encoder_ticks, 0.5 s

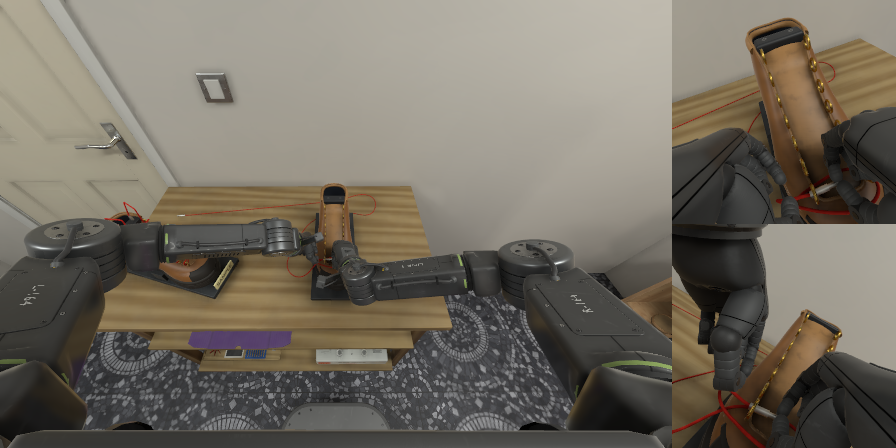R joints 61 25 -107 100 -5 -62 116, 508 8 109, 28 27 -92, 95 1 30, 0, tips 14 31 91, 16 43 92, 6 37 57, -8 35 51, -18 34 46. L joints 70 35 -104 99 42 -47 101, 508 55 117, -17 -40 -90, -96 -12 23, 6, tips 15 -26 91, 15 -53 92, 5 -36 62, -8 -34 56, -18 -33 50. Torso joints 849. Base. Head 0 50. Camera 131 1 714, 64 0 -77, 0 -100 0
2743,2335,834,3189,1988,1339,3364,0,14,31,91,16,43,92,6,37,57,-8,35,51,-18,34,46,2847,2449,868,3169,2526,1509,3195,6,15,-26,91,15,-53,92,5,-36,62,-8,-34,56,-18,-33,50,849,0,0,2048,2049,2618

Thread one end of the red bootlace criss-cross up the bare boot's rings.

2749,2345,833,3199,1999,1329,3352,1,15,35,89,16,40,90,6,37,57,-8,35,51,-18,34,46,2900,2442,842,3131,2691,1522,3108,6,15,-26,91,15,-52,91,5,-37,62,-8,-33,56,-18,-33,50,848,0,0,2048,2048,2617
